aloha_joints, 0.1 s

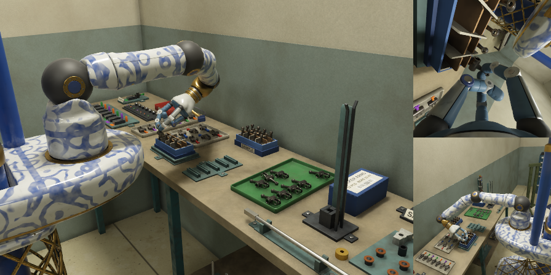R joints 2 85 55 58 -23 104 -134, 407 229 86, -84 2 -54, -54 2 84, 15, tips 0 28 101, 9 3 144, -9 3 144. Torso joints 522. Base. Camera -178 -898 539, 53 77 -37, 81 -58 -4
[0.030, 1.482, 0.962, 1.019, -0.409, 1.813, -2.336, 0.10, 0.000, 0.028, 0.101, 0.009, 0.003, 0.144, -0.009, 0.003, 0.144, 0.522, 0.000, 0.000, 0.000]

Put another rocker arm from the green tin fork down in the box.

[0.027, 1.492, 0.956, 1.007, -0.415, 1.812, -2.346, 0.00, 0.000, 0.028, 0.101, 0.005, 0.002, 0.141, -0.004, 0.003, 0.142, 0.523, 0.000, 0.000, 0.000]
